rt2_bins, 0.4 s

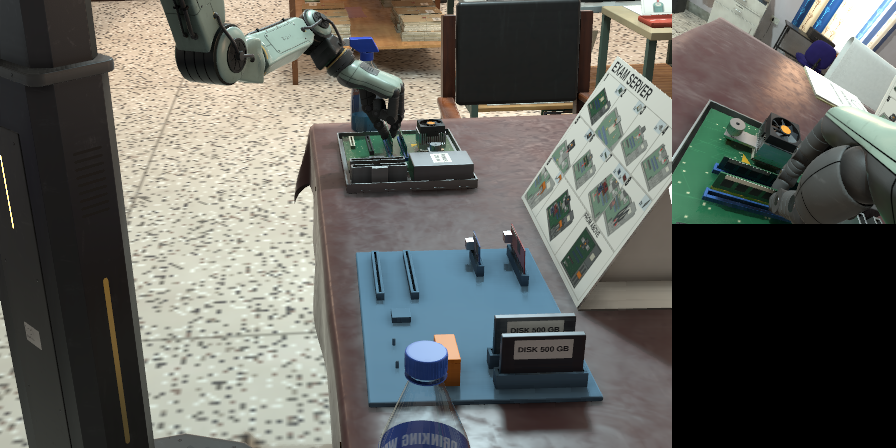R 659 47 828, 13 -8 -99, 53 -84 14, 0, tips 19 49 148, 23 64 149, 8 54 76, -14 52 67. Base. Camera -669 -1157 1398, 64 66 -40, 71 -70 -2

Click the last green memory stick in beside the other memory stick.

0 128 128 119 128 128 128 255 128 128 128 128 128 128 128 128 128 128 128 128 128 128 128
